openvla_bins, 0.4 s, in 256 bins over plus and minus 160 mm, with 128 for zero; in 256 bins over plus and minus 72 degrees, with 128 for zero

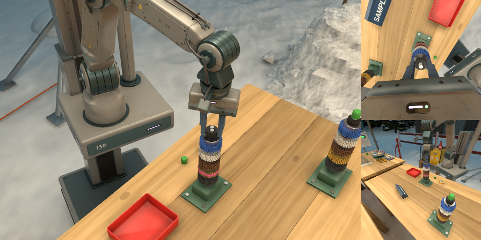R 77 24 911, 0 74 67, -97 -17 19, 30. Camera 869, 0 -75 -67

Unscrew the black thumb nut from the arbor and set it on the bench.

128 128 128 128 102 104 2
